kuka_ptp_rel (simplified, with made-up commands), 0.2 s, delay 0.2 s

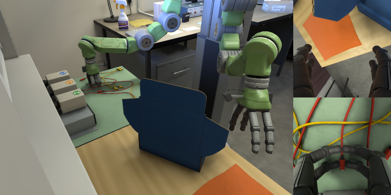R joints 16 6 40 53 137 123 35, 532 -328 -2, 0 -1 -100, 7 100 -1, 0, tips 18 -7 132, 18 7 132, -18 13 131, -18 -13 131. L joints 50 -28 73 81 129 136 137, 350 519 172, 22 26 -94, -48 -81 -34, 126, tips 18 74 147, 18 -74 147, -18 -74 147, -18 74 147. Torso joints 668. Base. Camera 838 743 619, -44 -71 -55, -84 54 -2

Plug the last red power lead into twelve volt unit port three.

R: PTP_REL {A1 -0.12, A2 -0.28, A3 1.10, A4 0.14, A5 -0.86, A6 1.44, A7 -0.74}
R: SET_thumb({thumb_x 0.0, thumb_y 4.3, thumb_z -3.7})
R: SET_index({index_x 0.0, index_y -5.5, index_z -6.2})
R: SET_middle({middle_x 0.0, middle_y -6.9, middle_z -6.0})
R: SET_ring({ring_x 0.0, ring_y 6.8, ring_z -6.5})
L: PTP_REL {A1 0.14, A2 -0.05, A3 0.00, A4 0.06, A5 0.10, A6 -0.01, A7 -0.08}
